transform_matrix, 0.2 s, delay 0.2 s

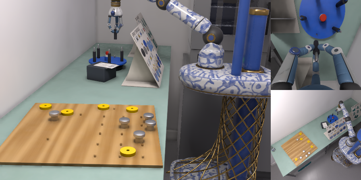R 640 -191 221, 0 1 -100, 86 -51 0, 13, tips 0 -13 146, 12 8 146, -14 8 146. Base. Camera 256 1872 530, 11 -94 -32, -99 -13 2
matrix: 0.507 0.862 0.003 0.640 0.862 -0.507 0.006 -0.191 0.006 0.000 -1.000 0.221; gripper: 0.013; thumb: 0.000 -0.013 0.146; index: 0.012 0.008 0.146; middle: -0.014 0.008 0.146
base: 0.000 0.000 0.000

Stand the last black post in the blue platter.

matrix: 0.507 0.862 0.003 0.645 0.862 -0.507 0.005 -0.193 0.006 0.000 -1.000 0.173; gripper: 0.000; thumb: 0.000 -0.001 0.140; index: -0.003 -0.001 0.137; middle: 0.001 -0.001 0.137
